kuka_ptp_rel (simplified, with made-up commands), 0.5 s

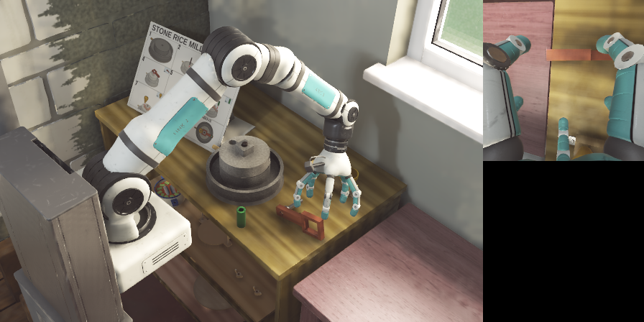R joints 13 46 89 -18 65 -38, 554 -185 81, -36 -21 -91, 74 53 -41, 136, tips 0 -76 146, 72 -23 147, 45 62 147, -45 62 146, -72 -23 146. Torso joints 682. Base. Camera -381 -832 1199, 53 54 -66, 72 -70 0

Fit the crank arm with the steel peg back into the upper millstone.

PTP_REL {A1 -0.16, A2 1.17, A3 -0.63, A4 0.07, A5 -0.18, A6 -0.45}
GRIP(136.6)
